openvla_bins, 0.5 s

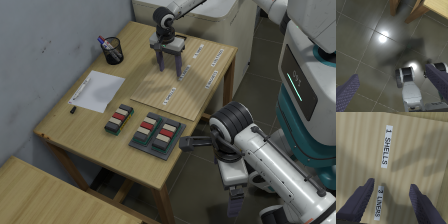R 10 -173 1342, 10 61 78, -88 -31 35, 68. L 139 176 782, 10 61 79, -13 -78 62, 128. Base. Camera 1036, -10 -61 -79

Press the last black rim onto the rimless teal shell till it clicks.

135 61 187 128 128 128 135 128 128 128 128 128 128 255 128 128 128
